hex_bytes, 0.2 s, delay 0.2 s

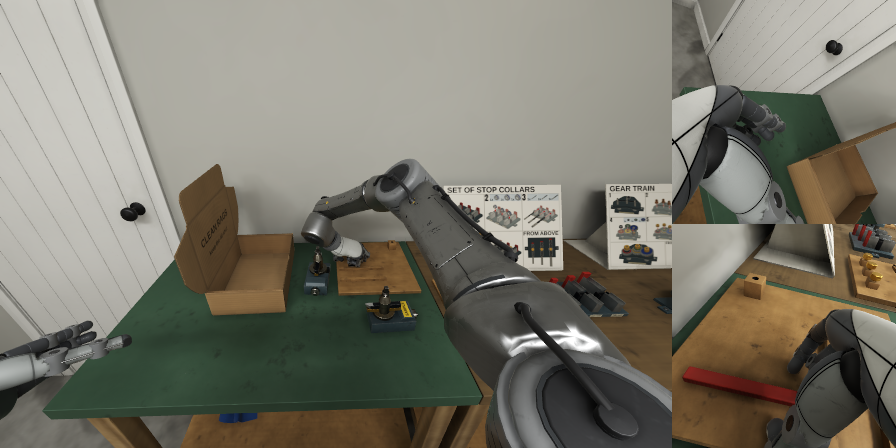R 55 556 731, 2 92 40, 100 1 -7, 31, tips 14 18 121, 16 84 122, 7 47 78, -11 43 69. L -340 315 237, 46 29 84, 86 -37 -34, 104, tips 9 10 133, 25 -112 135, 6 -113 135, -11 -113 131. Base. Camera 572, 0 48 87, 100 0 0

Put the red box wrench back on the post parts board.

8008008008008008009278008008008067EE814800800800800800800800800800800800800000800800800800800800800800800800800800800800800
